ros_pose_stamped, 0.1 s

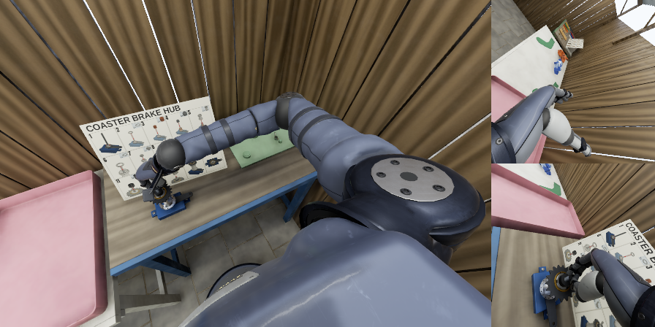R 507 19 985, 4 2 -100, 76 65 4, 0, tips 11 46 118, 24 60 125, 6 54 122, -10 43 56, -22 42 51. L 480 444 1337, 100 1 7, -2 -92 40, 96, tips 15 12 123, 21 -106 124, 4 -106 125, -13 -107 122, -28 -104 102. Base. Head -36 55. Camera 113 -42 1518, 46 -34 -82, -59 -80 0
right_pose: {position: {x: 0.5074, y: 0.0193, z: 0.9849}, orientation: {x: 0.416, y: 0.909, z: 0.016, w: 0.013}}
right_gripper: {position: 0.0000}
right_thumb: {thumb_x: 0.0108, thumb_y: 0.0460, thumb_z: 0.1185}
right_index: {index_x: 0.0235, index_y: 0.0596, index_z: 0.1252}
right_middle: {middle_x: 0.0065, middle_y: 0.0536, middle_z: 0.1219}
right_ring: {ring_x: -0.0105, ring_y: 0.0429, ring_z: 0.0558}
right_little: {little_x: -0.0220, little_y: 0.0419, little_z: 0.0507}
left_pose: {position: {x: 0.4800, y: 0.4440, z: 1.3369}, orientation: {x: 0.668, y: 0.142, z: 0.715, w: 0.146}}
left_gripper: {position: 0.0960}
left_thumb: {thumb_x: 0.0150, thumb_y: 0.0120, thumb_z: 0.1231}
left_index: {index_x: 0.0211, index_y: -0.1057, index_z: 0.1242}
left_middle: {middle_x: 0.0040, middle_y: -0.1062, middle_z: 0.1253}
left_ring: {ring_x: -0.0126, ring_y: -0.1069, ring_z: 0.1215}
left_little: {little_x: -0.0282, little_y: -0.1044, little_z: 0.1022}
base: {forward: 0.0000, left: 0.0000, turn_left: 0.000}
head: {pan: -0.636, tilt: 0.953}

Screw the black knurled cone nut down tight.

right_pose: {position: {x: 0.4972, y: 0.0257, z: 0.9837}, orientation: {x: 0.410, y: 0.912, z: 0.017, w: 0.008}}
right_thumb: {thumb_x: 0.0158, thumb_y: 0.0360, thumb_z: 0.1225}
right_index: {index_x: 0.0235, index_y: 0.0616, index_z: 0.1242}
right_middle: {middle_x: 0.0065, middle_y: 0.0626, middle_z: 0.1239}
right_ring: {ring_x: -0.0105, ring_y: 0.0419, ring_z: 0.0598}
right_little: {little_x: -0.0210, little_y: 0.0399, little_z: 0.0557}
left_pose: {position: {x: 0.4764, y: 0.4436, z: 1.3384}, orientation: {x: 0.667, y: 0.142, z: 0.716, w: 0.147}}
base: {forward: -0.0002, left: 0.0000, turn_left: 0.000}
head: {pan: -0.634, tilt: 0.954}
